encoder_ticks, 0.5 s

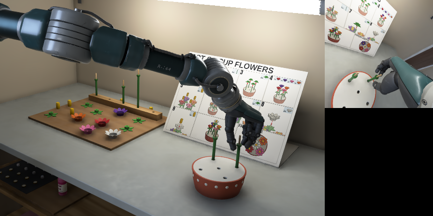R joints 92 105 -115 49 120 -36 -24, 223 -842 126, 2 -2 -100, 72 -69 3, 24, tips 15 28 124, 24 69 125, 6 66 125, -10 40 61, -22 40 54. Torso joints 752. Base. Camera -699 -898 543, 90 26 -34, 29 -96 3
3099,3243,742,2602,3414,1640,1773,24,15,28,124,24,69,125,6,66,125,-10,40,61,-22,40,54,752,0,0,2048

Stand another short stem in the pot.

3058,3259,832,2623,3357,1604,1808,25,15,27,124,24,67,125,6,66,125,-10,40,65,-22,39,59,752,0,0,2048
